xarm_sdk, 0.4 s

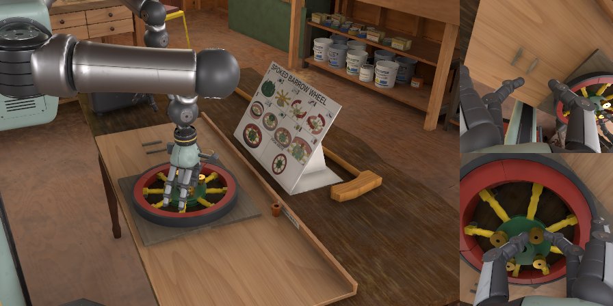R 423 -93 838, 2 -2 -100, -74 -67 0, 19, tips 0 -20 144, 23 91 139, 0 17 146, -23 92 138. L 453 258 925, 0 -1 -100, 50 -86 1, 40, tips 0 29 145, 23 -103 129, 0 -28 146, -23 -103 129. Base. Camera 84 -1168 1587, 34 80 -49, 92 -40 0
right.set_servo_cartesian([423.4, -93.4, 837.7, -179.7, -1.8, -47.7])
right.set_gripper_position(129)
right.move_thumb(0.0, -19.9, 143.9)
right.move_index(23.0, 90.5, 138.7)
right.move_middle(0.0, 16.9, 146.2)
right.move_ring(-23.0, 91.8, 137.8)
left.set_servo_cartesian([452.7, 258.2, 925.0, 179.7, 0.5, 30.3])
left.set_gripper_position(268)
left.move_thumb(0.0, 29.4, 144.6)
left.move_index(23.0, -102.6, 128.9)
left.move_middle(0.0, -28.0, 146.4)
left.move_ring(-23.0, -102.7, 128.7)
base.move(0.0, 0.0, 0.0)

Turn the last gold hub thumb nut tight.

right.set_servo_cartesian([423.5, -92.9, 838.0, -179.5, -1.7, -54.8])
right.set_gripper_position(31)
right.move_thumb(0.0, 4.5, 132.2)
right.move_index(23.0, 84.6, 141.7)
right.move_middle(0.0, -20.3, 124.7)
right.move_ring(-23.0, 80.8, 143.7)
left.set_servo_cartesian([452.7, 258.1, 925.0, 179.7, 0.4, 30.3])
left.set_gripper_position(271)
left.move_thumb(0.0, 29.5, 144.6)
left.move_index(23.0, -102.7, 128.8)
left.move_middle(0.0, -28.0, 146.2)
left.move_ring(-23.0, -103.0, 128.2)
base.move(-0.1, 0.0, 0.0)
